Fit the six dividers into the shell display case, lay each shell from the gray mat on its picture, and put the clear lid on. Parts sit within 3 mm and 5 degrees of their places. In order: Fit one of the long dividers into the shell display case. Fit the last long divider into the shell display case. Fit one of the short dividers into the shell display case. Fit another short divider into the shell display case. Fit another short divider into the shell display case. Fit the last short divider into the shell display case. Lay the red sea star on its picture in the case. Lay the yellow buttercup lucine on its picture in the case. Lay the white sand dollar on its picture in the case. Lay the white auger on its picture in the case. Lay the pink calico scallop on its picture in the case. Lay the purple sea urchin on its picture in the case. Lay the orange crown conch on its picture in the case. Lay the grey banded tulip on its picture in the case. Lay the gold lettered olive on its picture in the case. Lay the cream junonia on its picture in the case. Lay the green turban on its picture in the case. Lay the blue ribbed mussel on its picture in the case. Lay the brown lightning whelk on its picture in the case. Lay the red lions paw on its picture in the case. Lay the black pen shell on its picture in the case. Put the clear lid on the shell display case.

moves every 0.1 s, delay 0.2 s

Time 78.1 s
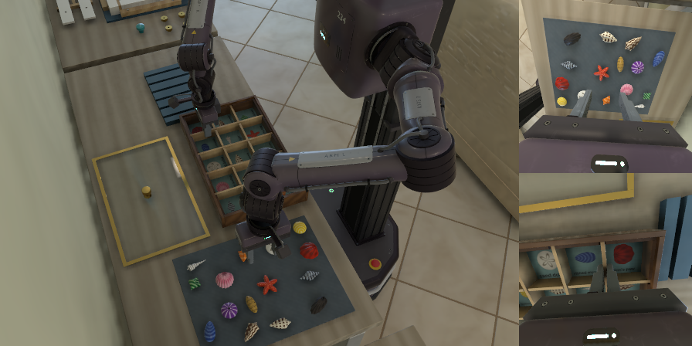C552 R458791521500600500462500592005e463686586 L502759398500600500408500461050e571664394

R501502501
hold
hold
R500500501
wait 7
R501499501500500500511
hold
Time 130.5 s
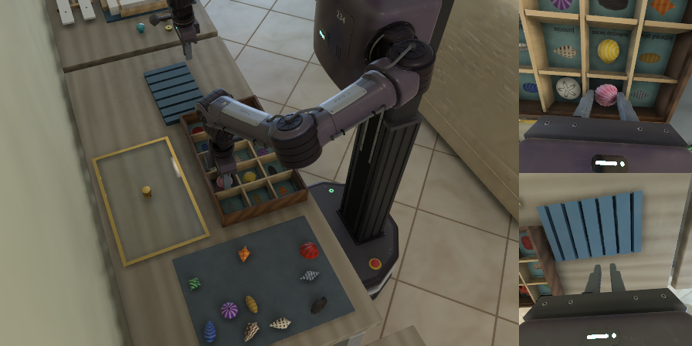C552 R439767584500600500462500592016e491677632 L474789475500600500537500407043e519689425

L501504500
L502504500
L502504499
L501504499
L501504499
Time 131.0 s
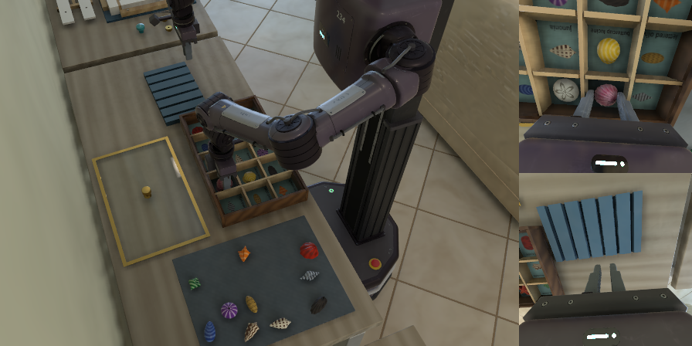C552 R439767584500600500462500592016e491677632 L474792475500600500537500407043e519691425

L502504500
L502503500500500500506
hold
hold
hold
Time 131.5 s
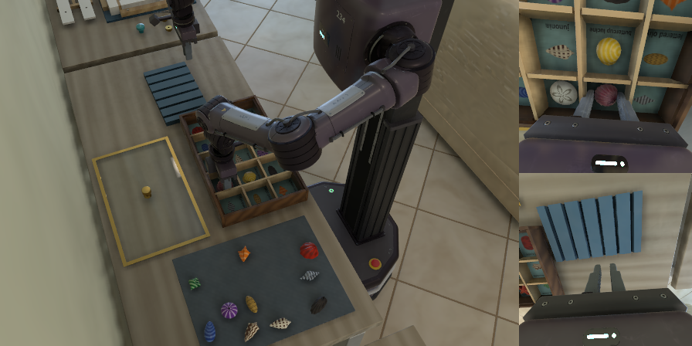C552 R439767584500600500462500592016e491677632 L474794475500600500537500407043e519692426

hold
hold
hold
hold
L501491499
L501482499
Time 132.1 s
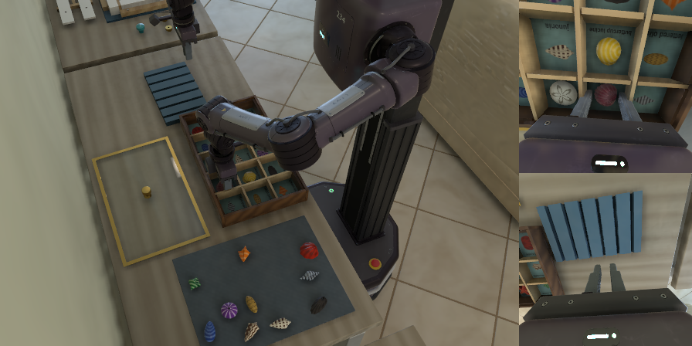C552 R439767584500600500462500592016e491677632 L474794475500600500537500407049e519692426

L501472498e499483497
L502466494
L503467479500502500500
L504473462500504500507
L505482448500505500500
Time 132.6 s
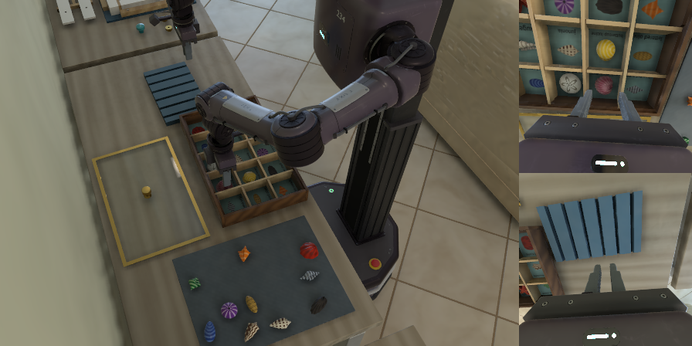C552 R439767584500600500462500592016e491676632 L474781472500600500536500407049e520685423

L506492440500506500500e525488472
L506497438500506500500e527490477
L505498438500506500500e526494479
L506499437500506500500e525494482
L507500437500506500500
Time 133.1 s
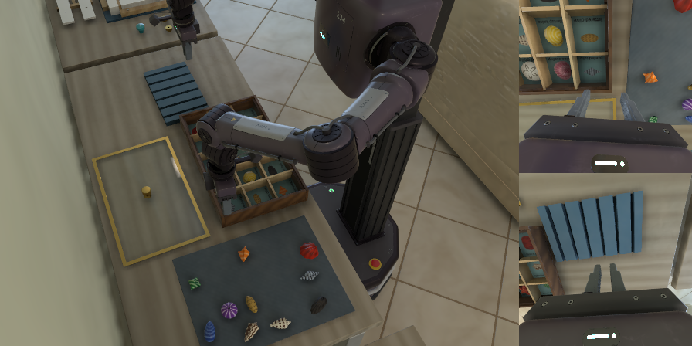C552 R439767584500600500461500592016e491677632 L477774442500600500526500404056e534678408

L506500437500506500500
L506500437499507500500
L506499438499507500500
L506500439500506500500e505499498
L505502444500505500500e499498500
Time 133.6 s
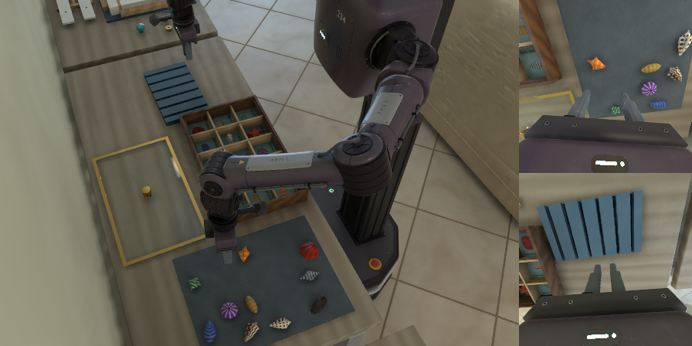C552 R439767584500600500462500592016e491676632 L480775407500600500514500401056e547676400

L504506452499505500500
L503511466499504500500
L503516480
L502514491
L501509498
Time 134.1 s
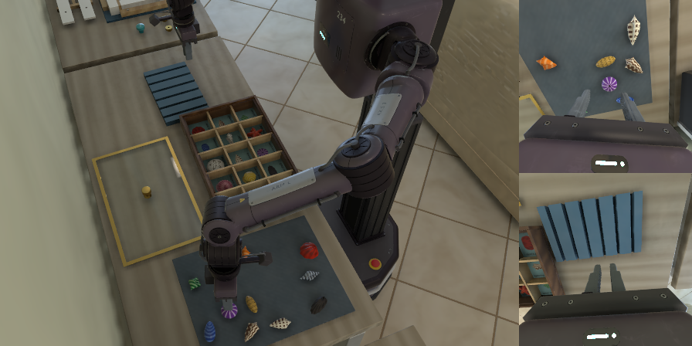C552 R439767584500600500462500592016e491677632 L482779381500600500506500400056e548677399

L501504500500501501500
hold
hold
hold
L501505500
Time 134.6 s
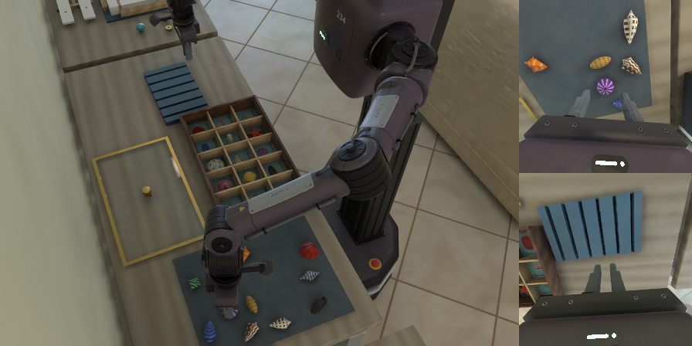C552 R439767584500600500462500592016e491676632 L483782380500600500505500400056e547679400

L501511500
L501516501
L501519501500501500500
L501519500
L501516500
